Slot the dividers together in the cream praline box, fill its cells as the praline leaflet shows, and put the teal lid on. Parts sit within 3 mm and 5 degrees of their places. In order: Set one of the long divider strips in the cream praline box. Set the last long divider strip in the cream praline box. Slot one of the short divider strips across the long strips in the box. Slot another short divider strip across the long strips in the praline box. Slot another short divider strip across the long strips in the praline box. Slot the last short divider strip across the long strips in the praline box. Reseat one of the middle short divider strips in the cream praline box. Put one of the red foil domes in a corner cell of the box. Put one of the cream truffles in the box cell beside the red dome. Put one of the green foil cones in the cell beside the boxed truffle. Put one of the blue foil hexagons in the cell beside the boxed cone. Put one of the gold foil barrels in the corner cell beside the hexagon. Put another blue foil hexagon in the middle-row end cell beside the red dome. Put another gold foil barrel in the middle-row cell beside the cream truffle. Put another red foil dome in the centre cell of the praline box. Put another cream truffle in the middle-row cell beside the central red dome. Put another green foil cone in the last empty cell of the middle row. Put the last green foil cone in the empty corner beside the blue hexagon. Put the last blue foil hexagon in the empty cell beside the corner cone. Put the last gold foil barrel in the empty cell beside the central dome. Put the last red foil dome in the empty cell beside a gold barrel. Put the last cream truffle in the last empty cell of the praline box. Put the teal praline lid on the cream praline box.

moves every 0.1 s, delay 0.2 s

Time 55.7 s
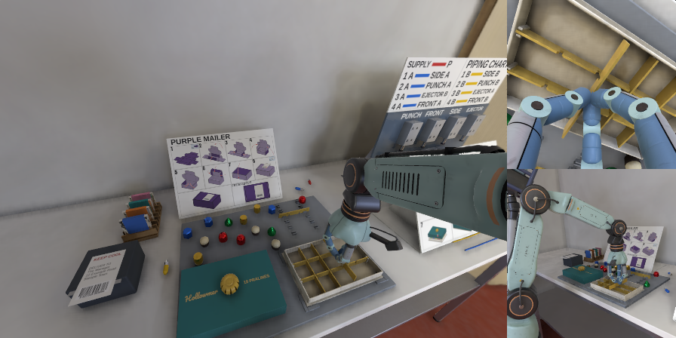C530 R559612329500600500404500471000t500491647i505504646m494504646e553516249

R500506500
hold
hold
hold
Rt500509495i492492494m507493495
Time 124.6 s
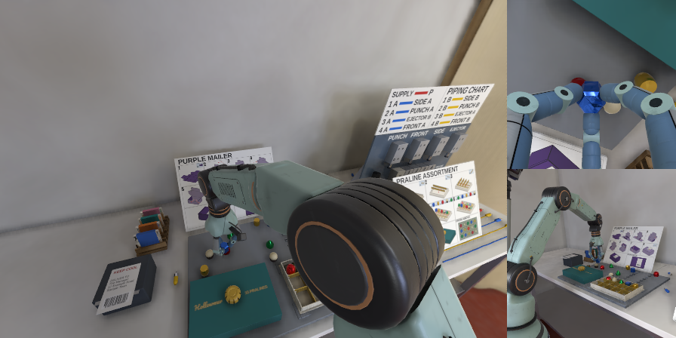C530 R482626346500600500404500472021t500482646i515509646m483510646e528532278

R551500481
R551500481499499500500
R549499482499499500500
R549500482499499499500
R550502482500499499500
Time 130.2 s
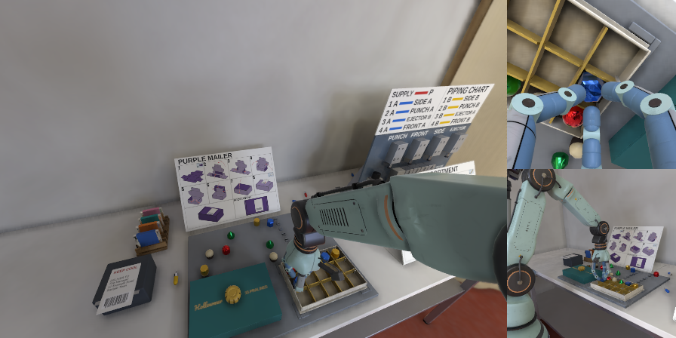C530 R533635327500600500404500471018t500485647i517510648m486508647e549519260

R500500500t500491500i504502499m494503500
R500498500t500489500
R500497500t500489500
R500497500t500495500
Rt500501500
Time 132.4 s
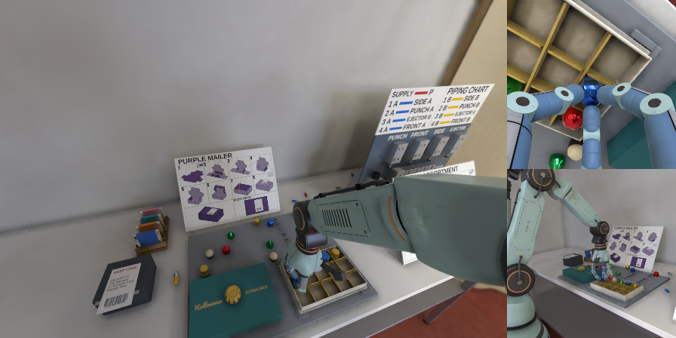C530 R535635326500600500406500467015t500483646i514508646m487508646e549519259

Rt500499501i501501501m499501501
Rt500501500i500500501
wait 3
R499500501500501500500
R498500501500502500500
R497501501500503500500
R497501501500503500500
R498500501
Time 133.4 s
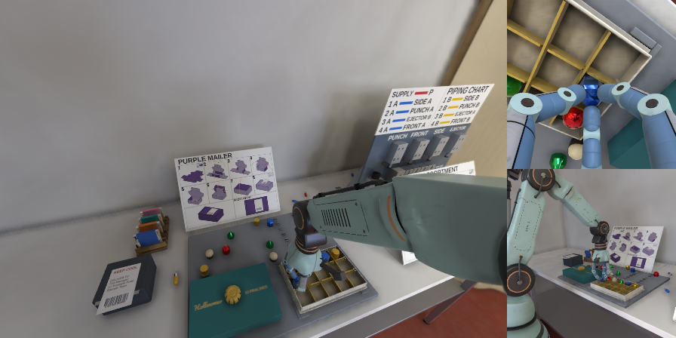C530 R534635326500600500405500469015t500485646i514508647m486508647e549519260

hold
hold
R500498500t500494500i505503499m495503500
R500497500t500491500i506504500m494503500
R500497500t500493500
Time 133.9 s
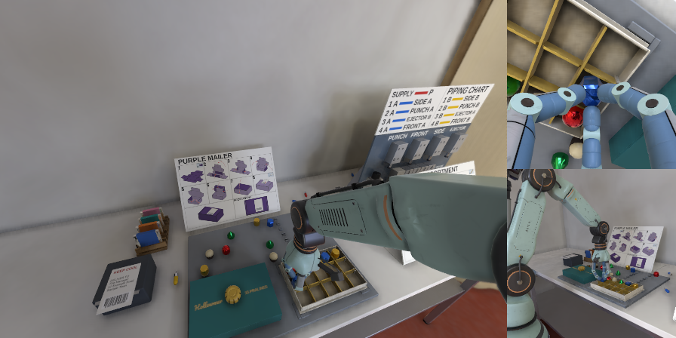C530 R533635327500600500404500471017t500484646i514508647m486508647e549519260

R500498500t500497500i503502500
hold
hold
R497495507t500495500i506503500m494503500
R493491515500499500500t500493500i507504500m493504500
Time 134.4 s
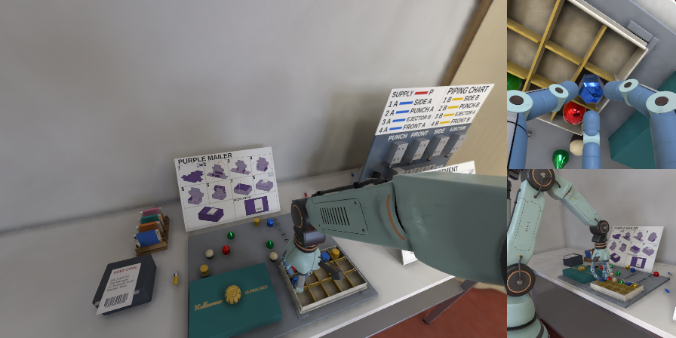C530 R533634327500600500404500471029t500477647i519511646m481511647e549519259

R486492528500497500500
R481494539500495500500
R478497546500494500500
R477499547500494500500
R476500547500493500500
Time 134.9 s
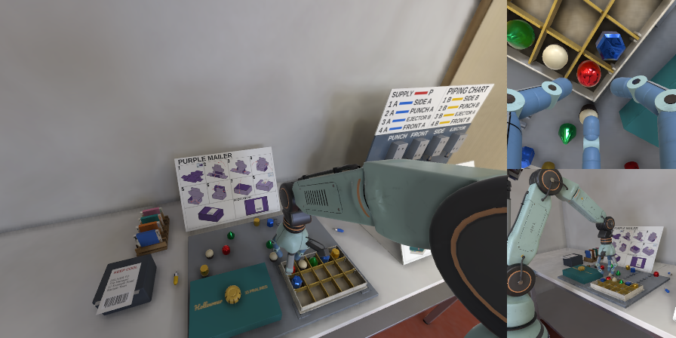C530 R526631343500600500407500464044t500470647i526515647m474515647e545524271

R477501547501493500500
R477501547501494500500
R476500548501494501500
R477501546501494501500
R479502543501495500500
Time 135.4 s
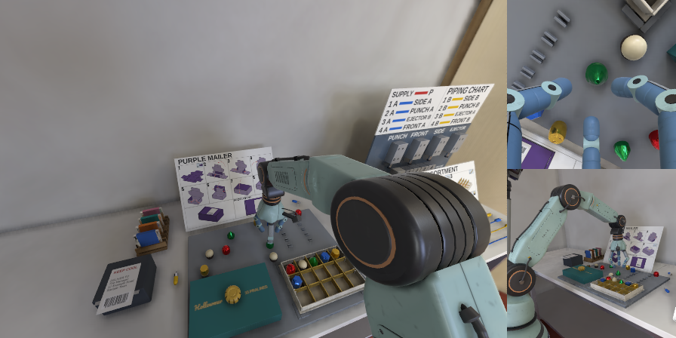C530 R513631369500600499412500453044t500470647i526515647m474515647e537540290

R483503535501496500500
R487504527501497501500
R491504518501498501500
R494505511
R497503505
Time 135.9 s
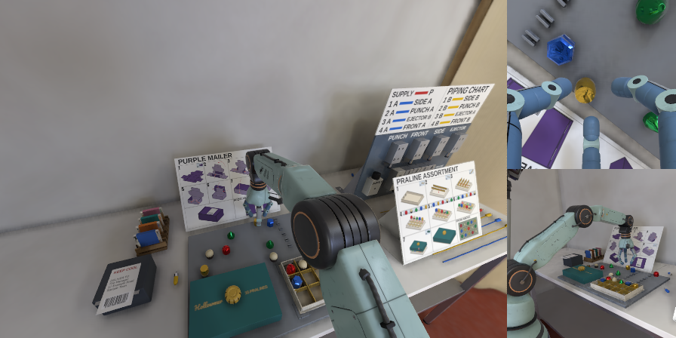C530 R505632385500600499415500447044t500470647i526515647m474515647e530559303

hold
hold
hold
R501504500t500505500i496498500m505498500
R502508500
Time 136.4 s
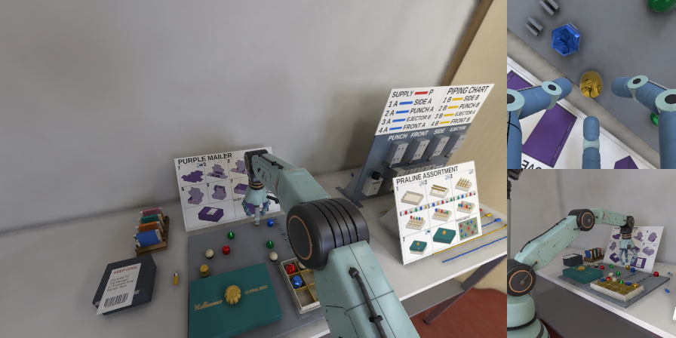C530 R504633387500600500415500447044t500470647i526515647m474515647e530561304

R502509500t500505500i496498500m505497500
R500509500t500505500i496498500m504497500
R500507500t500505500i496498500m504497500
R500504500t500505500i496498500m505497500
Rt500505500i496497500m505497500
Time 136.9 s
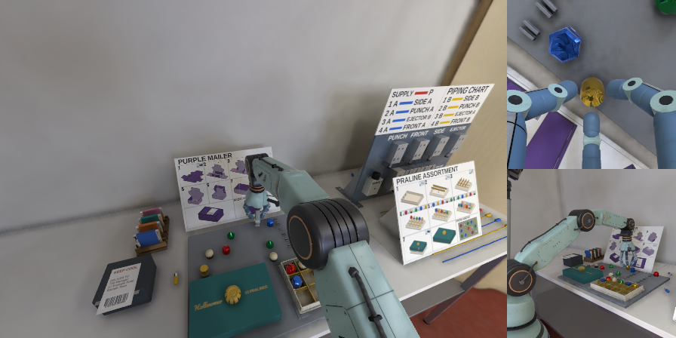C530 R504638387500600500415500447030t500478647i521512647m480511647e530561305

Rt500505500i496497500m505497500
Rt500505500i496497500m505497500
Rt500503500i495498500m505497500
R500499500t500503499i496498498m504498498
R500491499t500505497i493496496m508496495
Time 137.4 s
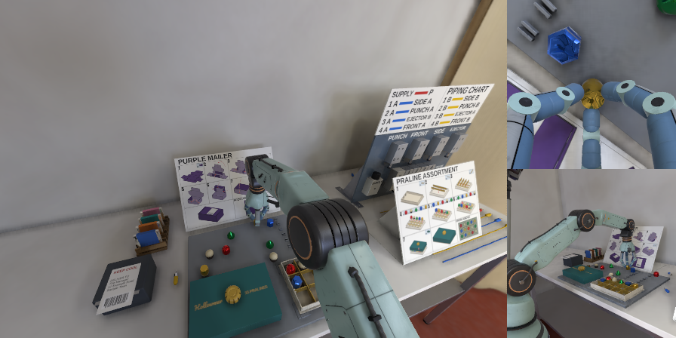C530 R504638387500600500415500447020t500483647i517510647m485509648e530561305

R502482497
R509474487m507496496
R518473476m506496497
R525479465
R529488459
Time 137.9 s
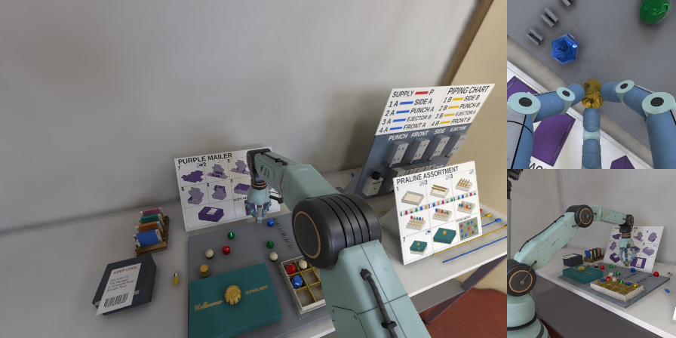C530 R508628381500600500415500447018t500483646i516509646m486508646e533551299

R531495456
R532498455
R532500454
R532500454
R531500456
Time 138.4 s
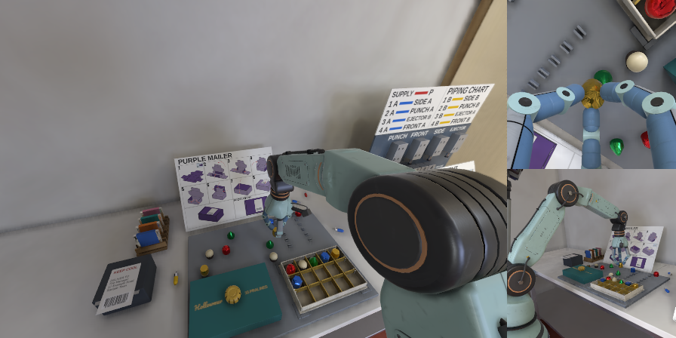C530 R525625358500600501415500447018t500483646i516509646m486508646e544530279

R531501456
R530505457
R528510460
R520516472
R511519484
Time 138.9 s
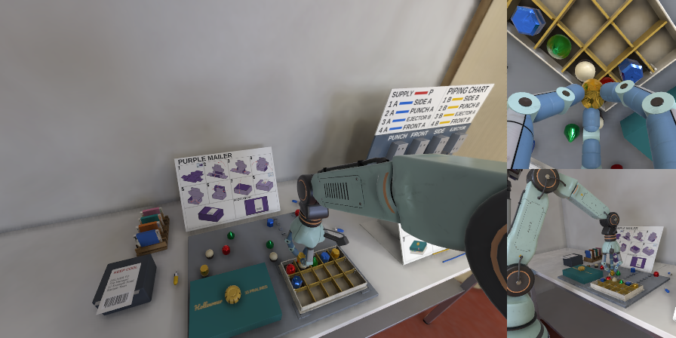C530 R541627335500600501415500447018t500483646i516509646m486508646e550519261

R505518493
R502514498
R500508500
hold
hold
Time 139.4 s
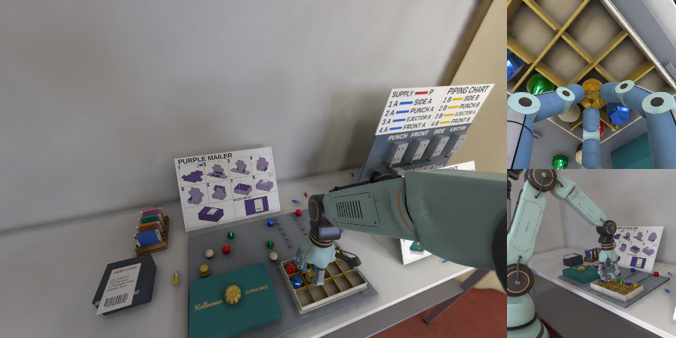C530 R544635330500600500415500447018t500483646i516509646m486508646e551519262

R500500500
hold
R499500500
hold
R499500500
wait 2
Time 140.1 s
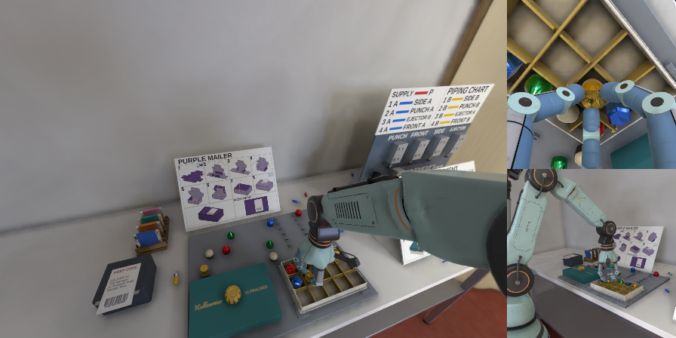C530 R544635330500600500415500447018t500483646i516509646m486508646e551519262

Rt500504498i495498498m504497498
Rt500501499i498499499m501499499
Rt500499500i501501500m499501500
Rt500497500i503501500m498502500
Rt500496500i504502500m497502500
Rt500496500
Ri501501500m497502500
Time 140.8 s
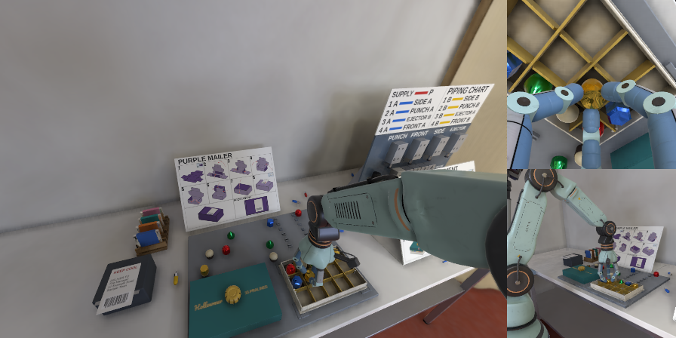C530 R544635330500600500415500447023t500481646i518510646m484509647e551519262

Rt500498500
Rm498501500
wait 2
R496493502t500494500i505503500m494503500
R489487504t500491500i507505500m493504500
R476485508
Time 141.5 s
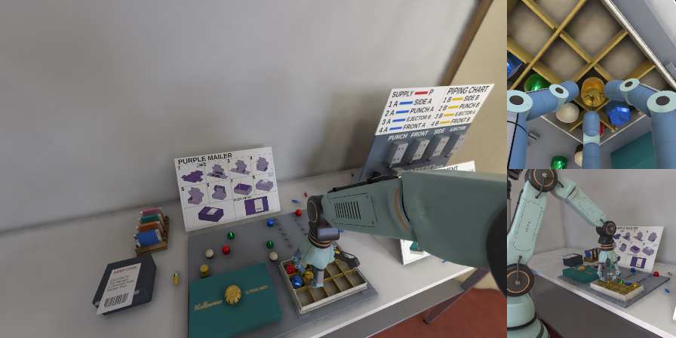C530 R543635330500600500415500447030t500477646i520511646m480511647e551519261

R464487513t500496500
R456492517i502501500m498501500
R453497518
R452499517500500500500
R453500517
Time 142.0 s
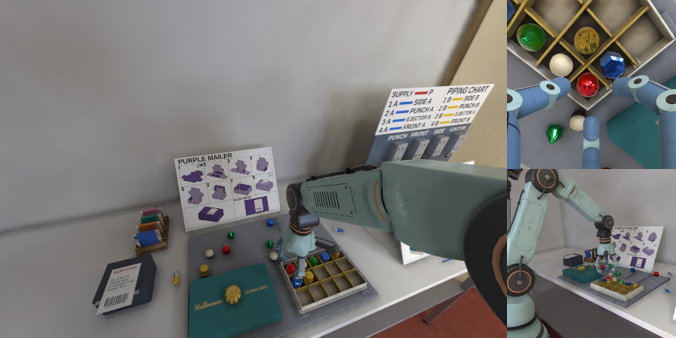C530 R527629337501600500415500447046t500468646i527516647m473515647e546522266

R454500517
R453500517
R452501517
R453501517
R455502517
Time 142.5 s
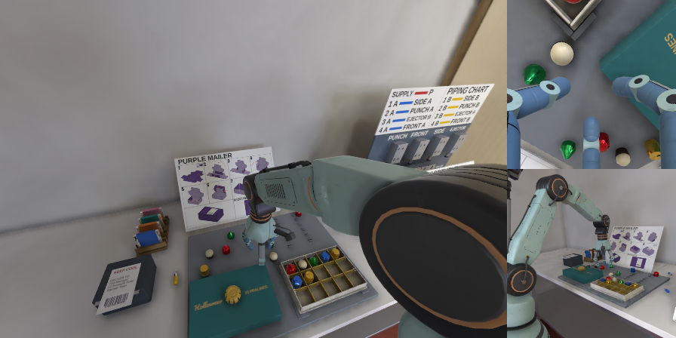C530 R501629346501600500415501447047t500468646i527516647m473516647e534530277

R460504515
R468506512
R475508509
R484508506
R491508503
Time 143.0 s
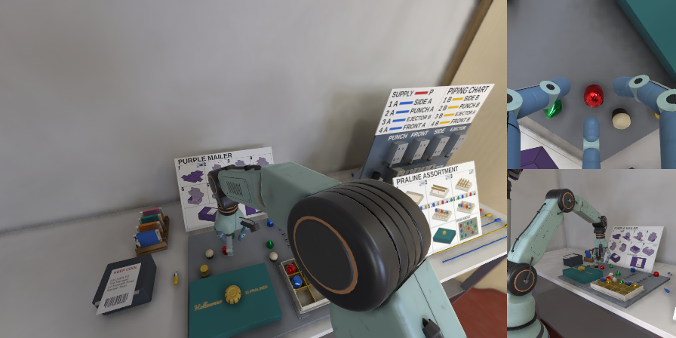C530 R480631354501600500415500447047t500468646i527516647m473516647e523540285

R496505501
hold
hold
hold
R501505501t500505500i496497500m505498500
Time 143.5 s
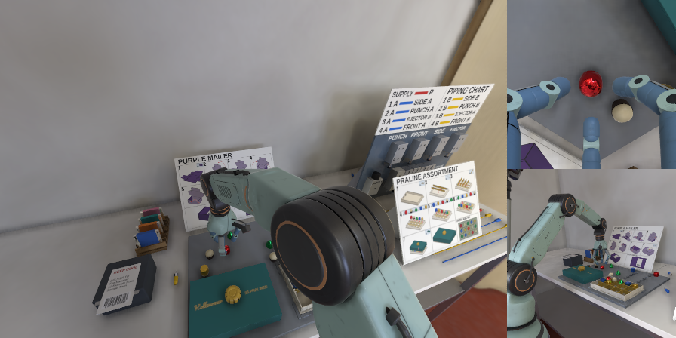C530 R476633355500600500415500447047t500468646i527516647m473516647e521542287

R500510501
R500513501i496498500m505498500
R500512500t500504500i496498500m504497500
R500509500t500504500i496498500m504497500
R500507500t500504500i496498500m504497500
Rt500504500i496498500m505497500
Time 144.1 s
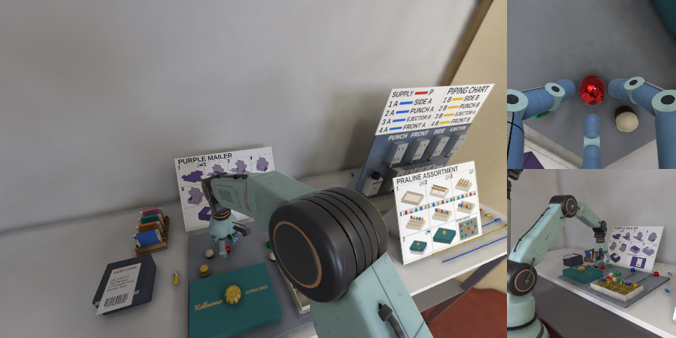C530 R476639355500600500415500447035t500474646i522513647m478513647e521544288

Rt500504500i496498500m505497500
Rt500504500i496497500m505497500
Rt500504500i496497500m505497500
Rt500501500i498499499m502499499
Rt500504498i494497497m506497496
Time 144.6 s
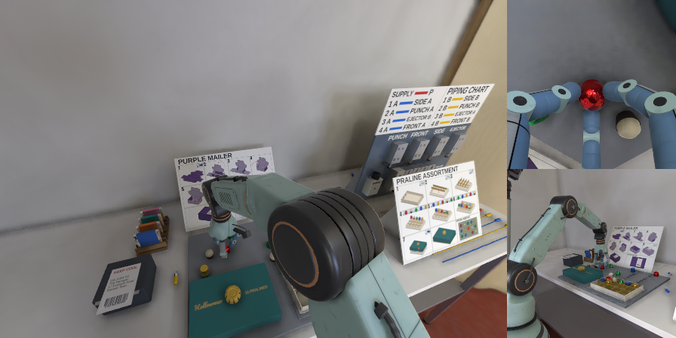C530 R476640355500600500415500447023t500480647i518510647m484509647e521544288

Rt500505497i492496496m508496495
hold
Rm507496497
Rm506496497
hold
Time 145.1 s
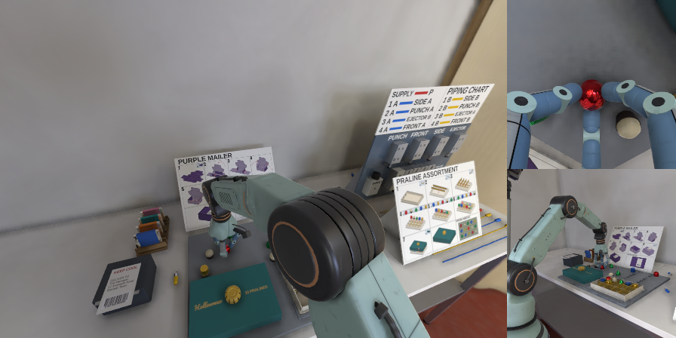C530 R476640355500600500415500447021t500481646i517510647m485509646e521544288

R500499500
R501491499
R504482499
R516477495
R530476492
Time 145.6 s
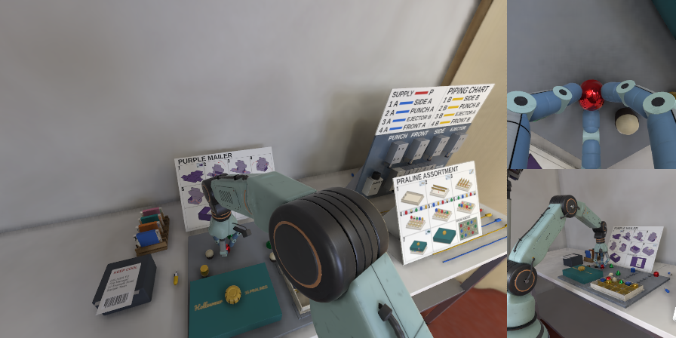C530 R477636355500600500415500447021t500481646i517510646m485508646e522543287

R542483489
R549491487
R550496486
R550498486
R552500485
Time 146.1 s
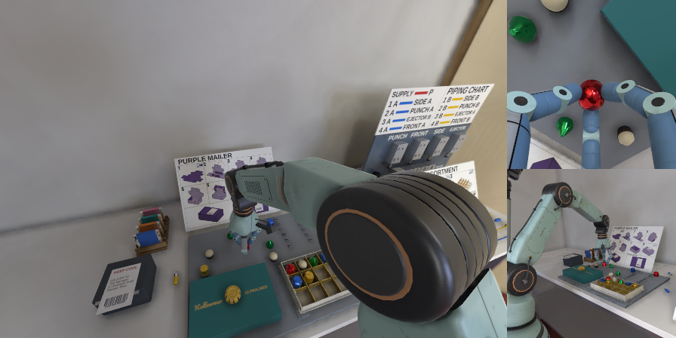C530 R498629349500600500415500447021t500481646i517510646m485508646e534530278

R552500485
R551500486
R551500486
R551500486
R551500486
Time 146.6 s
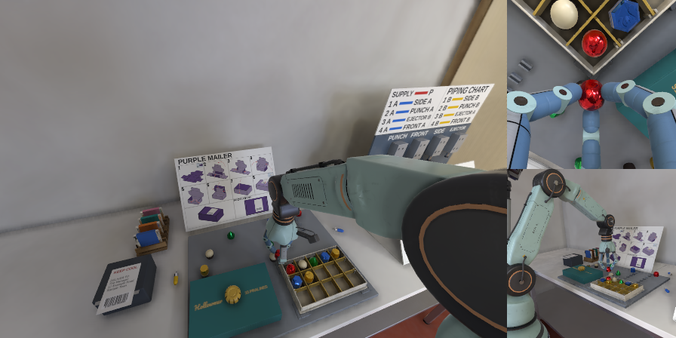C530 R527629341500600500415500447021t500481646i517510646m485508646e546523268

R549502486
R546504487
R535508491
R522512494
R510514497
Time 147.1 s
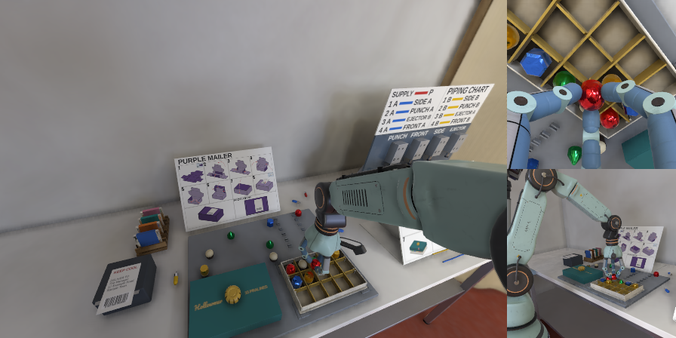C530 R551630334500600500415500447021t500481646i517510646m485508646e552519262

R503513499
R500508500
hold
hold
hold
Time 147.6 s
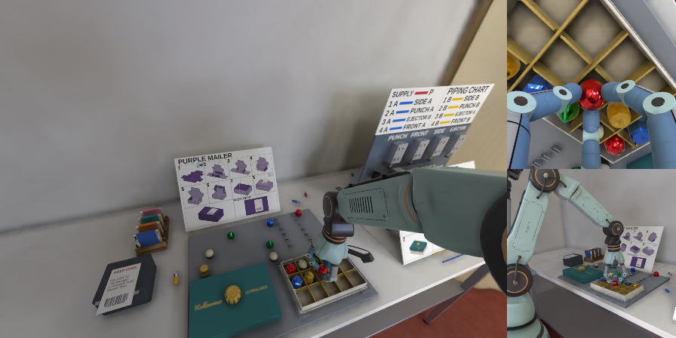C530 R554635333501600500415501447021t500481646i517510646m485508646e553520264

hold
R499500500
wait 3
Rt500502499i497498498m503499499
Rt500501500i499500500m501500500
Rt500498500i502501500m498501500
Rt500496500i503502500m497502500
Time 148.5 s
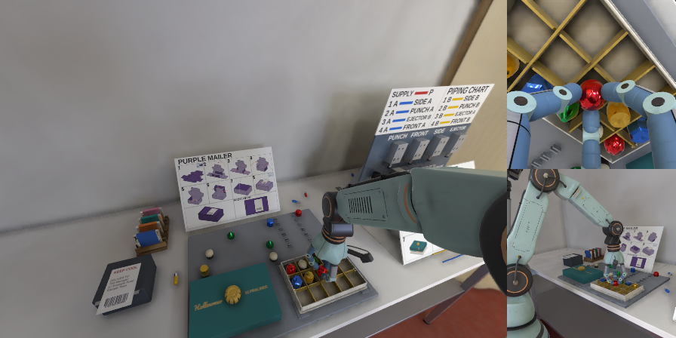C530 R554635333501600500415501447022t500480646i517510646m484509646e553520264

hold
Rt500498500i502501500m496502500
hold
hold
Rm499501500
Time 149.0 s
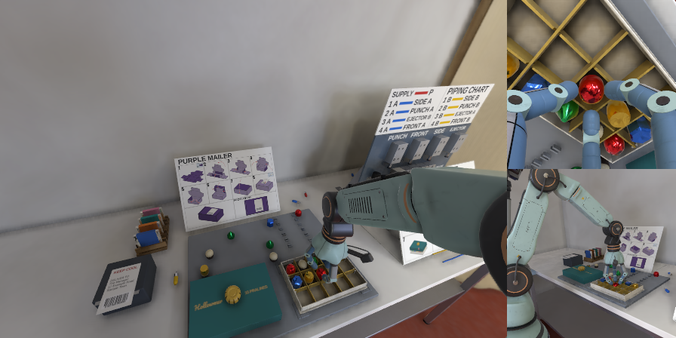C530 R554635333501600500415501447030t500477646i520512647m480511647e553520264

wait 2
R496494502500501500500t500492500i507504500m494504500
R490488504500503500500
R478488509500507500500
R466491514500510500500
R457496518500512500500
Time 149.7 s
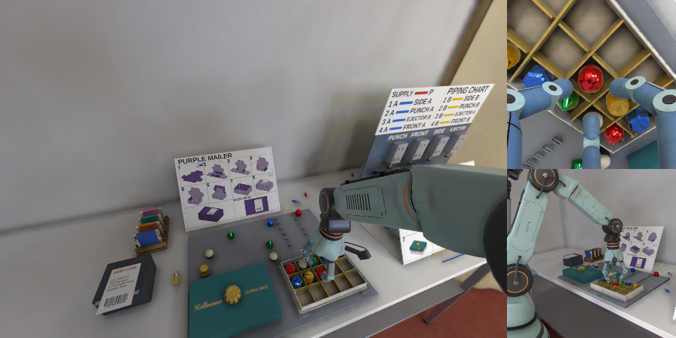C530 R549632335501600500412501452044t500469646i526515647m474515647e552520264

R453499518500513501500
R455501518500513501500
R461502516500512500500
R470503512500509500500
R478504508500506501500
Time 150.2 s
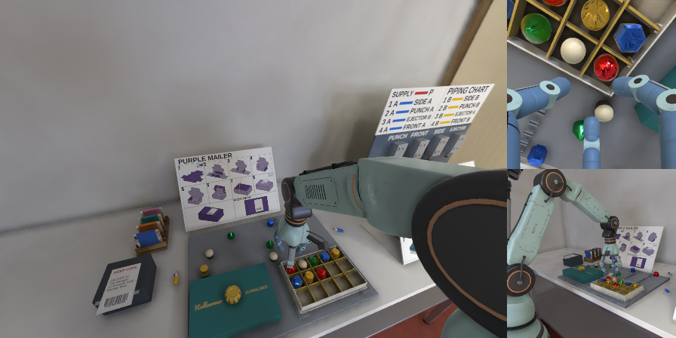C530 R526631345501600500404501473046t500469646i527516647m473516647e545525272

R485505506501504501500
R490505504
R495503502
hold
hold
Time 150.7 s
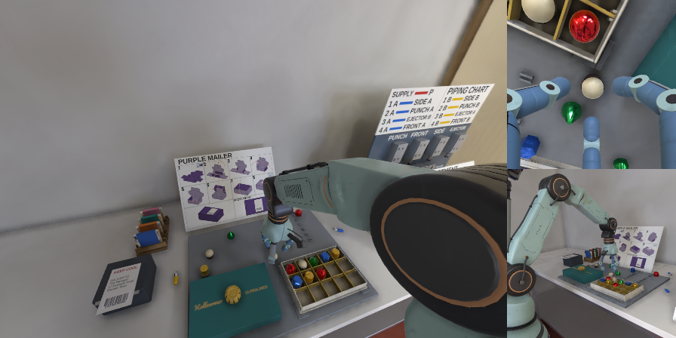C530 R518633348500600500402500479046t500469646i527516647m473516647e542527276

hold
R500505500t500504500i496498500m504497500
R499511501
R499514501i496498500m504497500
R500513500t500504500i496498500m505498500
R500509500t500504500i496498500m505498500
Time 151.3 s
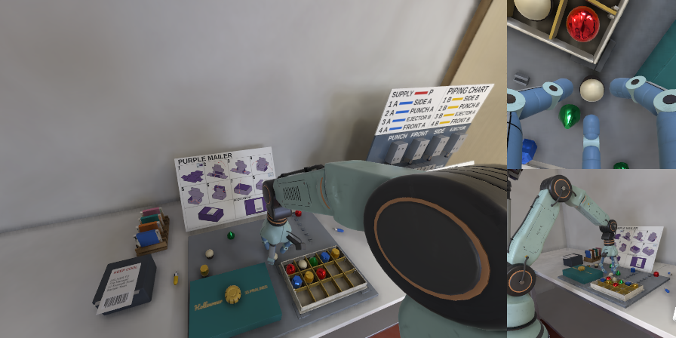C530 R518637348500600500402500479039t500472646i524514647m477513647e541529277

R500506500i496497500m505498500
R500503500t500504501i496497500m504497500
Rt500504501i496497500m504497500
Rt500504500i496498500m504497500
Rt500506500i495498500m505497500
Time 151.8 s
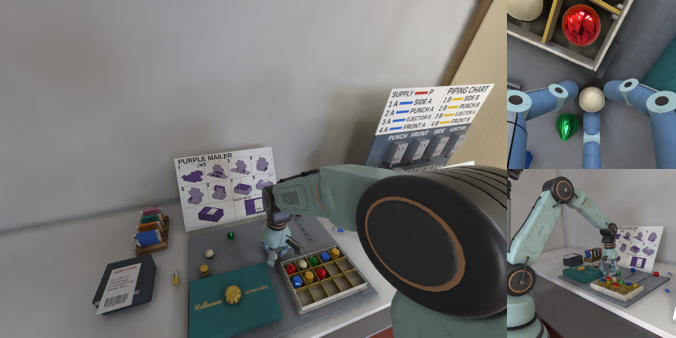C530 R518640348500600500402500479026t500478647i519510647m483510647e541530279

Rt500502499i498499499m503499499
Rt500505498i494497497m507496497
Rt500506497i492496496m508495495
hold
Rt500505498m507496496
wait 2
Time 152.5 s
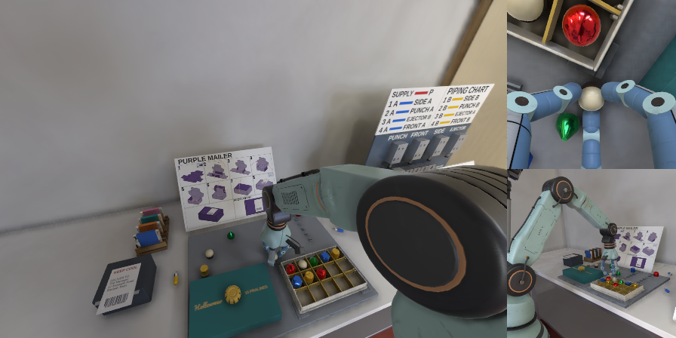C530 R518640348500600500402500479022t500480647i517509647m485509646e541530279

R500493500
R502485500
R511479497500498500500
R522477495499496500500
R534482492499494500500
R542487490500492500500
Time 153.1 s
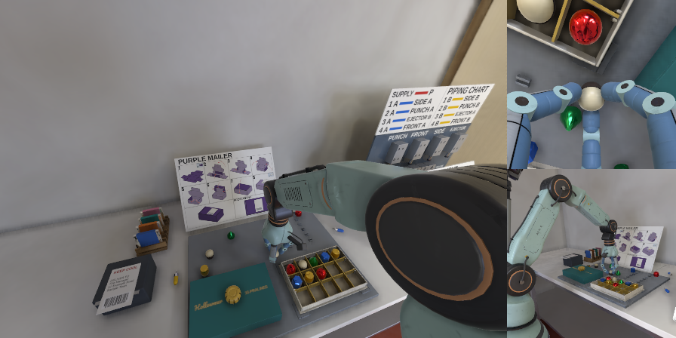C530 R521633347500600500403500477022t500480647i517509647m485509646e544526274

R546494488500492500500
R548498488500492500500
R547500488500493500500
R546500489500493499500
R543502490500493499500
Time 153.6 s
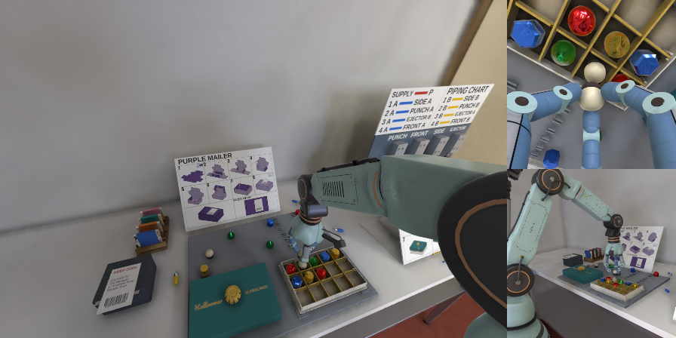C530 R545628341499600500407499464022t500480647i517509647m485509646e551521266

R538505490499494499500
R525510494499496499500
R513513497
R505514499
R501511499
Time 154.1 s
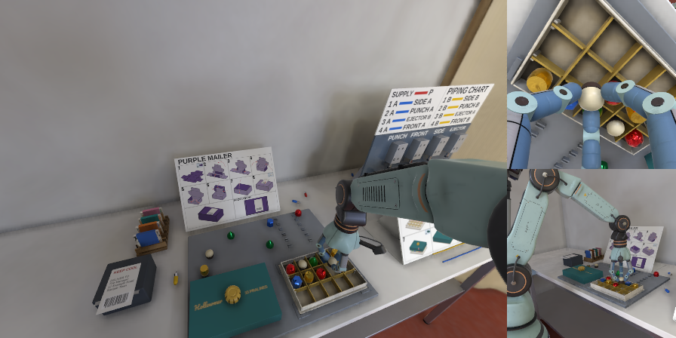C530 R563632337500600500411500454022t500480647i517509647m485509646e555521265

R500506500
R500502500
hold
hold
Rt500502499i497498498m503499499
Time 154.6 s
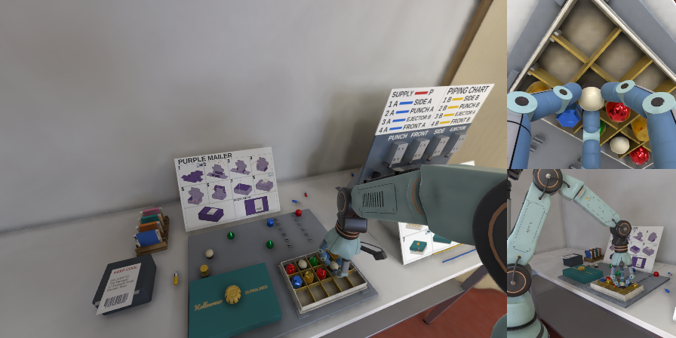C530 R564635336500600500411500455022t500480647i517509647m485509646e555522267

Rt500499500i499500500m501500500
Rt500498500i502501500m498501500
Rt500496500i504502500m496502500
hold
Rt500498500m497502500
Ri501501500
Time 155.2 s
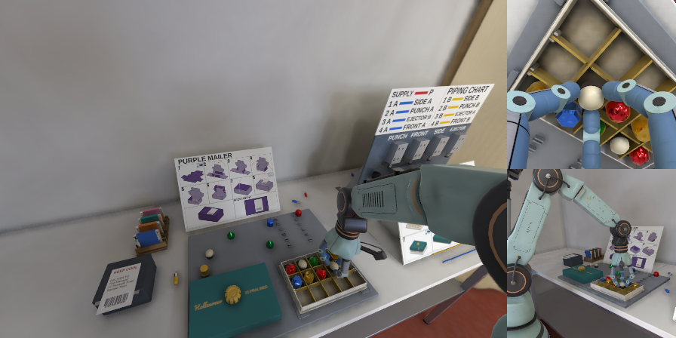C530 R564635336500600500411500455027t500477647i519511647m482510647e555522267

Rm499501500
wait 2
R495493502t500491500i507505500m492505500
R488486506
R475484513
R463487519
